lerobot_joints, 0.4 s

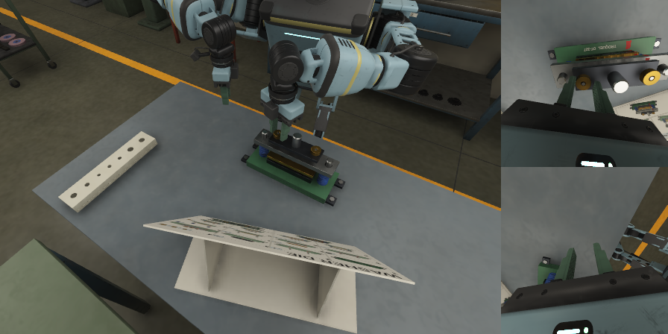R joints 151 43 -112 116 -69 81 137, 446 -190 132, 0 0 -100, -94 -33 0, 33. L joints 129 12 -86 74 -82 99 -145, 556 30 149, 0 0 -100, 48 87 0, 33. Torso joints 376. Base. Camera 1053 163 650, -56 -25 -79, -39 92 -2
{"right_j1.pos": 151.3, "right_j2.pos": 43.0, "right_j3.pos": -112.0, "right_j4.pos": 115.6, "right_j5.pos": -69.0, "right_j6.pos": 81.2, "right_j7.pos": 137.0, "right_grip.pos": 30, "left_j1.pos": 129.3, "left_j2.pos": 11.6, "left_j3.pos": -85.6, "left_j4.pos": 74.4, "left_j5.pos": -82.0, "left_j6.pos": 98.8, "left_j7.pos": -145.1, "left_grip.pos": 30, "t1.pos": 375.6, "forward.pos": 0.0, "left.pos": 0.0, "turn_left.pos": 0.0}

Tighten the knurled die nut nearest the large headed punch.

{"right_j1.pos": 151.3, "right_j2.pos": 43.0, "right_j3.pos": -111.9, "right_j4.pos": 115.7, "right_j5.pos": -68.9, "right_j6.pos": 81.2, "right_j7.pos": 137.1, "right_grip.pos": 30, "left_j1.pos": 135.1, "left_j2.pos": 15.1, "left_j3.pos": -84.0, "left_j4.pos": 80.7, "left_j5.pos": -76.2, "left_j6.pos": 102.2, "left_j7.pos": -139.8, "left_grip.pos": 32, "t1.pos": 375.3, "forward.pos": 0.1, "left.pos": 0.0, "turn_left.pos": 0.0}
